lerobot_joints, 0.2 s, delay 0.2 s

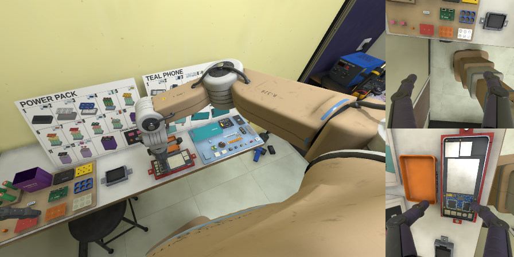R joints 81 2 -107 78 -70 -17 -6, 420 -88 44, 20 -3 -98, -97 14 -20, 80, tips 0 -49 146, 0 48 146. L joints 132 43 -128 124 -67 19 -105, 329 309 235, 0 0 -100, 0 -100 0, 126, tips 0 75 146, 0 -74 147. Torso joints 553. Base. Head -30 50. Camera 85 -37 619, 55 -33 -76, -51 -86 0
{"right_j1.pos": 81.5, "right_j2.pos": 1.6, "right_j3.pos": -107.0, "right_j4.pos": 77.5, "right_j5.pos": -70.2, "right_j6.pos": -17.2, "right_j7.pos": -5.7, "right_grip.pos": 64, "right_thumb_x.pos": 0.0, "right_thumb_y.pos": -48.5, "right_thumb_z.pos": 145.8, "right_index_x.pos": 0.0, "right_index_y.pos": 48.2, "right_index_z.pos": 146.1, "left_j1.pos": 131.6, "left_j2.pos": 43.5, "left_j3.pos": -128.5, "left_j4.pos": 124.5, "left_j5.pos": -67.2, "left_j6.pos": 19.0, "left_j7.pos": -105.0, "left_grip.pos": 100, "left_thumb_x.pos": 0.0, "left_thumb_y.pos": 74.6, "left_thumb_z.pos": 146.0, "left_index_x.pos": 0.0, "left_index_y.pos": -74.0, "left_index_z.pos": 146.6, "t1.pos": 553.4, "forward.pos": 0.0, "left.pos": 0.0, "turn_left.pos": 0.0, "pan.pos": -30.5, "tilt.pos": 49.8}

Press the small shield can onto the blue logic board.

{"right_j1.pos": 82.2, "right_j2.pos": 1.8, "right_j3.pos": -106.5, "right_j4.pos": 78.5, "right_j5.pos": -71.1, "right_j6.pos": -17.0, "right_j7.pos": -5.1, "right_grip.pos": 64, "right_thumb_x.pos": 0.0, "right_thumb_y.pos": -48.7, "right_thumb_z.pos": 145.6, "right_index_x.pos": 0.0, "right_index_y.pos": 48.3, "right_index_z.pos": 146.1, "left_j1.pos": 131.6, "left_j2.pos": 43.5, "left_j3.pos": -128.5, "left_j4.pos": 124.5, "left_j5.pos": -67.2, "left_j6.pos": 19.0, "left_j7.pos": -105.0, "left_grip.pos": 100, "left_thumb_x.pos": 0.0, "left_thumb_y.pos": 74.6, "left_thumb_z.pos": 146.0, "left_index_x.pos": 0.0, "left_index_y.pos": -74.0, "left_index_z.pos": 146.6, "t1.pos": 553.4, "forward.pos": 0.0, "left.pos": -0.1, "turn_left.pos": 0.0, "pan.pos": -30.4, "tilt.pos": 49.7}
